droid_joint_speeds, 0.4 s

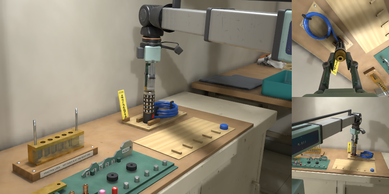R joints 23 91 193 193 0 -91 109, 830 -327 144, 0 0 -100, -75 67 0, 31. Torso joints 600. Base. Camera 159 579 412, 58 -77 -27, -79 -61 4

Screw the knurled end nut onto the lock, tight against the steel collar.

[0.00, 0.00, -0.002, -0.002, 0.00, 0.02, 1.68, 0.76, 0.000, 0.000, 0.000, 0.000]
